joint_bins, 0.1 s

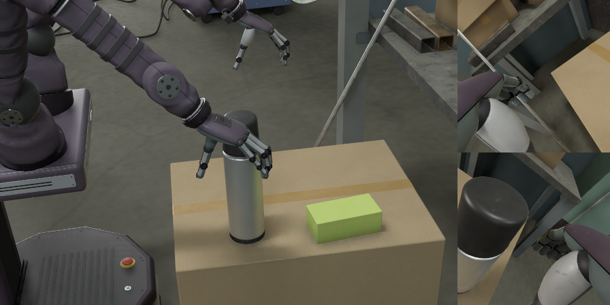R joints 3 5 -19 128 -44 4 21, 516 -421 844, 3 1 -100, 99 -12 3, 114, tips 15 -24 137, 21 109 141, 4 109 141, -13 110 136, -28 111 118. L joints -38 34 -26 108 -56 17 65, 668 85 861, 0 0 -100, -100 0 0, 114, tips 15 24 137, 21 -109 141, 4 -109 140, -13 -110 136, -28 -111 118. Torso joints 391. Camera 397 -1625 1600, 8 86 -51, 99 -14 -7

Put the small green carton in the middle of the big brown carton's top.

99 137 96 123 135 122 133 255 128 128 128 128 128 128 128 128 128 128 128 128 128 128 128 131 124 129 129 129 129 124 255 128 128 128 128 128 128 128 128 128 128 128 128 128 128 128 128
